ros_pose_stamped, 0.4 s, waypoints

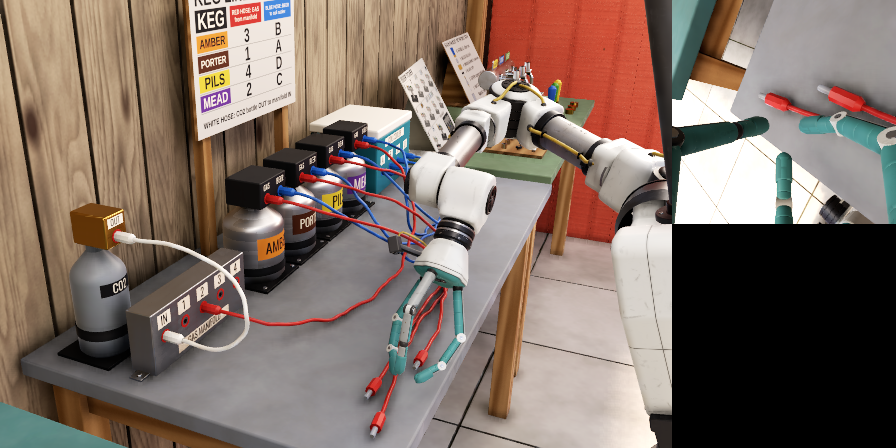R 392 157 62, 2 67 -74, -2 -74 -67, 31, tips 0 -22 199, 19 11 199, -19 11 200. Base. Camera 34 956 643, 48 -80 -37, -86 -52 0
pose: {position: {x: 0.3923, y: 0.1574, z: 0.0624}, orientation: {x: -0.932, y: 0.016, z: -0.006, w: 0.361}}
gripper: {position: 0.0309}
thumb: {thumb_x: 0.0000, thumb_y: -0.0219, thumb_z: 0.1994}
index: {index_x: 0.0188, index_y: 0.0111, index_z: 0.1993}
middle: {middle_x: -0.0189, middle_y: 0.0109, middle_z: 0.1996}
base: {forward: 0.0000, left: 0.0000, turn_left: 0.000}

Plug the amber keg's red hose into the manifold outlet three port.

pose: {position: {x: 0.4075, y: 0.2009, z: 0.0223}, orientation: {x: -0.933, y: 0.020, z: -0.004, w: 0.359}}
gripper: {position: 0.0311}
thumb: {thumb_x: 0.0000, thumb_y: -0.0217, thumb_z: 0.1994}
index: {index_x: 0.0190, index_y: 0.0113, index_z: 0.1995}
middle: {middle_x: -0.0192, middle_y: 0.0107, middle_z: 0.2000}
base: {forward: 0.0002, left: -0.0001, turn_left: 0.000}
